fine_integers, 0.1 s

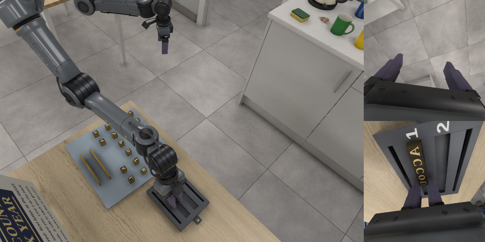R 443 -765 45, 17 -29 -94, 86 51 0, 19. L 545 18 75, 0 0 -100, 0 100 0, 94. Base. Camera 329 -1063 932, 19 56 -80, 97 -23 7
44331,-76460,4514,13988,24577,-2467,1927,54537,1797,7472,-1,31414,-1,9400,0,0,0

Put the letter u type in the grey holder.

44328,-76458,4415,13976,24599,-2498,2927,54522,1803,7473,-1,31415,0,9400,21,7,1
